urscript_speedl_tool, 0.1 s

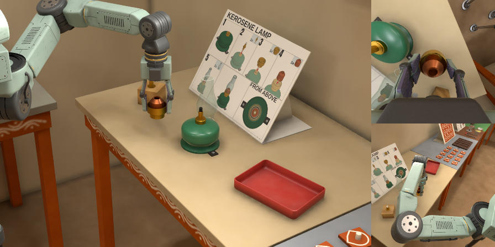R -78 850 1595, 0 100 0, -100 0 3, 58. Camera 959, 0 50 87, 100 -1 0

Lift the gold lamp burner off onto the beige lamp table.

speedl(in_tool([0.003, 0.002, 0.172, 0.01, -0.01, 0.46]), a=5)
rq_move(153)
